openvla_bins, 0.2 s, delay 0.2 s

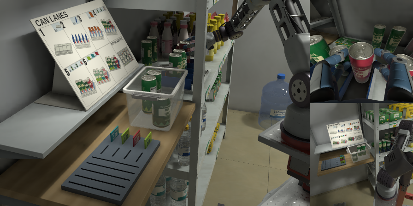R 155 -277 1636, -93 34 12, -5 -44 90, 58, tips 19 -37 147, 18 37 147, -18 37 146, -18 -37 146. Base. Camera 600, -1 -90 -44

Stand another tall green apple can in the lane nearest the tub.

142 125 127 129 129 128 122 128 128 128 128 128 128 128 128 128 128 128 128 128 128 128
